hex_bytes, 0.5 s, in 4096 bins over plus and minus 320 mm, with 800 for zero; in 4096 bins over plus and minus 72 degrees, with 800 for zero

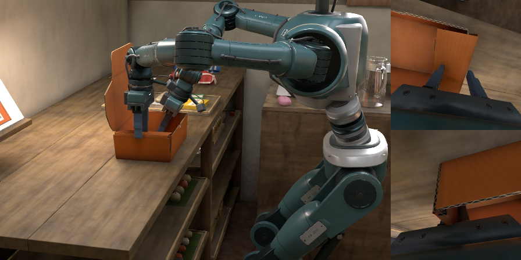R -104 527 1720, -44 90 8, -18 0 -98, 9. L -149 463 1488, -1 100 0, -17 0 -98, 53. Base. Camera 552, 0 30 96, 100 -1 0

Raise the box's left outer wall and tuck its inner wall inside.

800800800800800800EDD7F77F68D5800742800B70800800800
